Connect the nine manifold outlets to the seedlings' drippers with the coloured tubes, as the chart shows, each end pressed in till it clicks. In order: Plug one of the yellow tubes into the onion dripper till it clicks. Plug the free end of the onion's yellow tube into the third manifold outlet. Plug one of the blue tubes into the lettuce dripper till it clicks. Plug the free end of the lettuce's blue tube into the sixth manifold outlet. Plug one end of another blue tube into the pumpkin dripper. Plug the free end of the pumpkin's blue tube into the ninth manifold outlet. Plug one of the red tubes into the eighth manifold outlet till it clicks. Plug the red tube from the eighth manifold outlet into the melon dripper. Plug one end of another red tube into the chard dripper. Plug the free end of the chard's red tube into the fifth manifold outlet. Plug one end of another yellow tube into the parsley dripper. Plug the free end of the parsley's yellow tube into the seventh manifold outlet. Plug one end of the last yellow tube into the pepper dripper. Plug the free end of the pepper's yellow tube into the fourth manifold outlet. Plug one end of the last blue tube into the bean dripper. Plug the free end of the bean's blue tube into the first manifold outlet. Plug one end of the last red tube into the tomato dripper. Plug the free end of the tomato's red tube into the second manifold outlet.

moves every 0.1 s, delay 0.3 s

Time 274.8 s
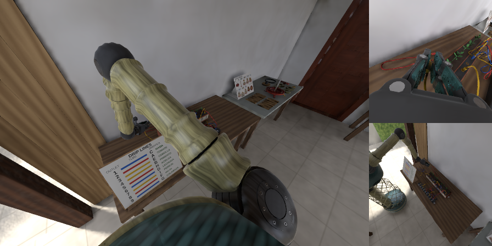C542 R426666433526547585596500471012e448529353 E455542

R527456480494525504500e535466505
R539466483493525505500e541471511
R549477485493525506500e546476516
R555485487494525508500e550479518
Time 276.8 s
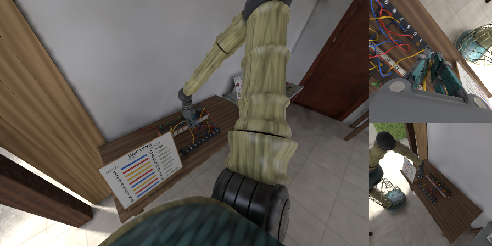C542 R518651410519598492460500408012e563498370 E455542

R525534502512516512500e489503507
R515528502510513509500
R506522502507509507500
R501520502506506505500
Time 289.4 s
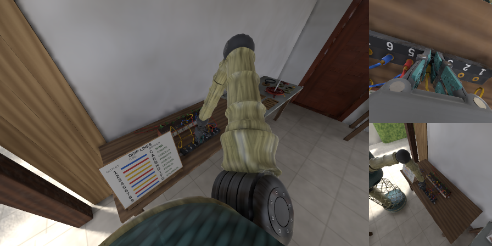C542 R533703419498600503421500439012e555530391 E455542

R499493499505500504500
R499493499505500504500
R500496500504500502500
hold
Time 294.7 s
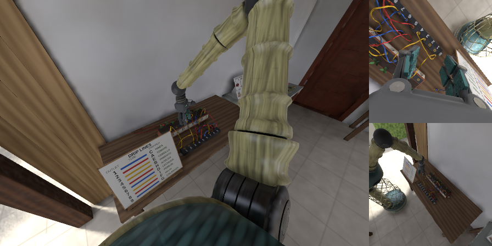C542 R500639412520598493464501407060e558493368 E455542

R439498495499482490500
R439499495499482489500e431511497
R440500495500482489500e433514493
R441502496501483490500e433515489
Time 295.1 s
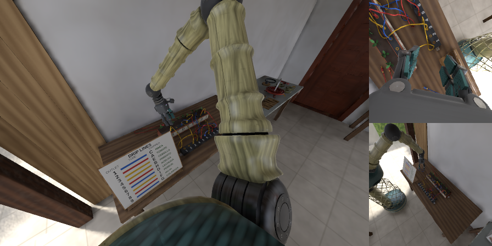C542 R474638411537593497490500400060e527496372 E455542

R442506495502482489500e432518485
R445514495503481489500e432523484
R453529495504481489500e434530484
R462541496505481489500e437536484
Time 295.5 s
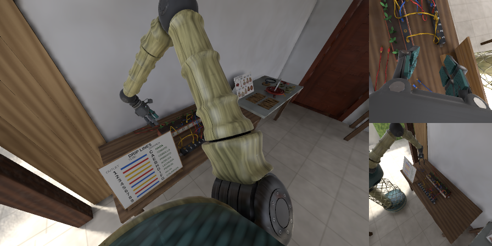C542 R448639409552585508517499401060e497502369 E455542

R469550497506481490500e441541483
R473554498507481491500e445544482
R476555497507481491500e448547480
R477555496507481492500e451549477
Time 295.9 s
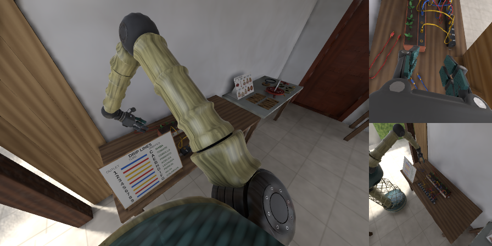C542 R428653407561574529544499410060e468515362 E455542

R478553496508482493500e457548476
R479550496508483493500e462549476
R481546498508484494500e467547476
R483541498507486496500e473543478
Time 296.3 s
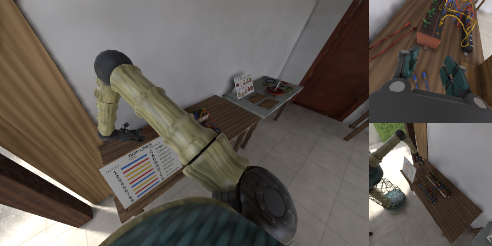C542 R417676406559562552567499426060e445536354 E455542

R488529498505489497500e483531485
R494517499504493499500e490517489
R499507501502497500500e496508496
Re499502499
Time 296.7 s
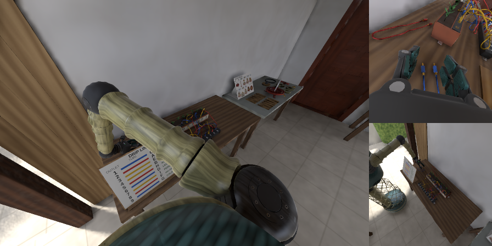C542 R409696404551551570581499441060e431557344 E455542

hold
hold
hold
hold
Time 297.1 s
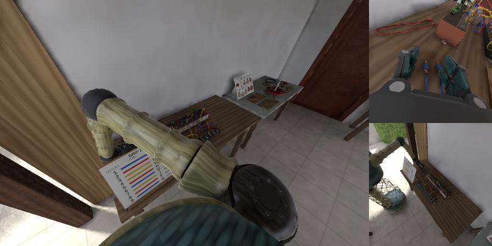C542 R407698404548548573583500445060e428562341 E455542

R501500501
hold
R501500501
hold
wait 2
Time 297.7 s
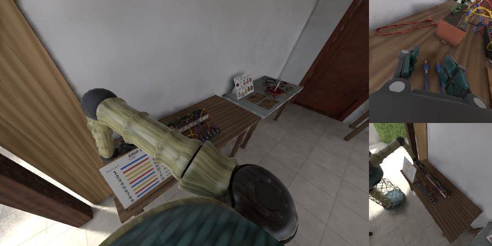C542 R408698405548548573583500445060e428562341 E455542

R502505503501501499474
R504510506503503499500
R506515508503504498500
R505517508503504498500
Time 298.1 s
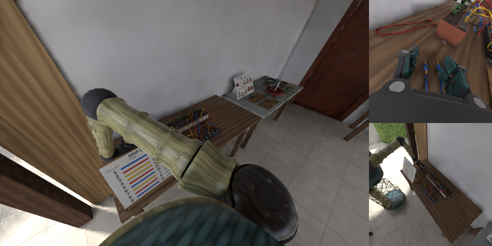C542 R408698405548548573583500445060e428562341 E455542

R504516505
R501512501
R500508499
R500506499
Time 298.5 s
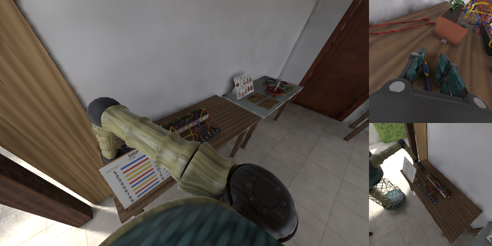C542 R410705408554544572580500440034e428571342 E455542

hold
hold
R500501500
R499500499500500500466
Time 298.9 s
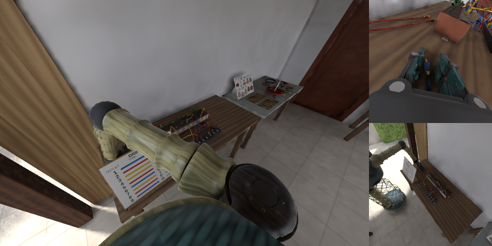C542 R410708409554543572580500440034e427575342 E455542

R499499499
Re502499503
hold
hold
R500497500
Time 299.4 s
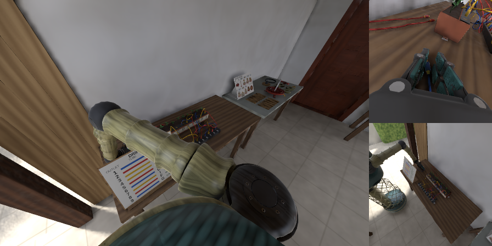C542 R410708408554543572580500440012e427575342 E455542

R500492500
R498485501
R496478503499500501500
R493469506498499502500
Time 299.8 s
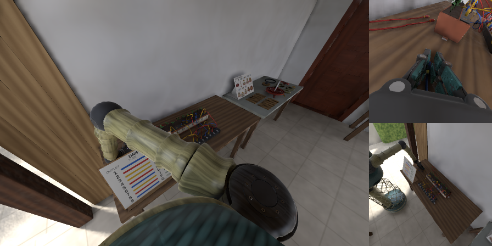C542 R410708408554543572580500440012e428576342 E455542

R492462508496499503500e510461507
R489455511493498504500e516454512
R486451514491498506500e522449514
R485449515489497507500e528447517
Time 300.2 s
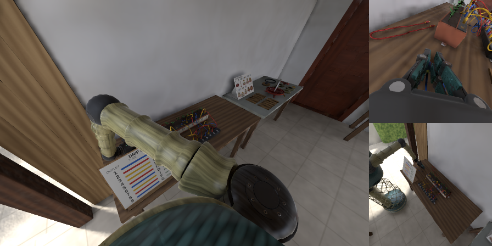C542 R408699410552545572581500441012e428566342 E455542

R486450515488497508500e534450521
R486450517487496509500
R488452519486496509500
R494454524485496509500
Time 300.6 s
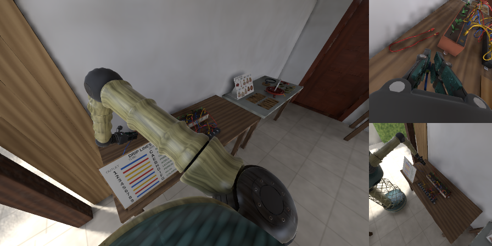C542 R403678415546558567583500444012e437544348 E455542

R501457530484496509500e557473535
R510464536484495509500e563483540
R519471540485495509500e564492540
R524478542486496508500e562500538
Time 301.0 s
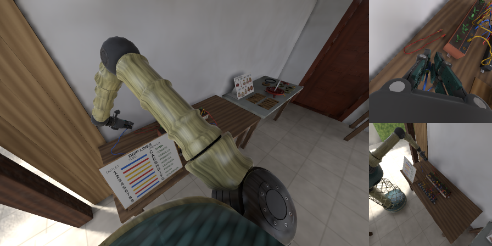C542 R398658423533576556586500449012e455526358 E455542

R527482542486496508500e560508536
R532486541485496507500e559514533
R536489538485496507500e558518530
R542495531484496507500e559520527
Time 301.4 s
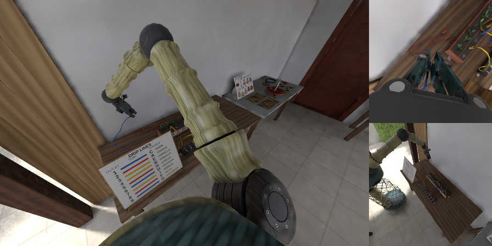C542 R404644439520590539589500455012e481522374 E455542

R547501522484495507500e559521524
R549507512484495507500e558521520
R550512503484496506500e556523516
R551516499485496506500
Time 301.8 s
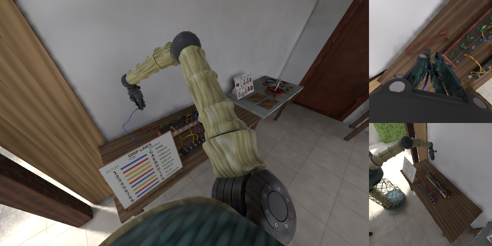C542 R420640455508598517592499461012e506529388 E455542

R551517497485496505500
R551517497485496505500
R550517497485496504500
R551517496485497503500
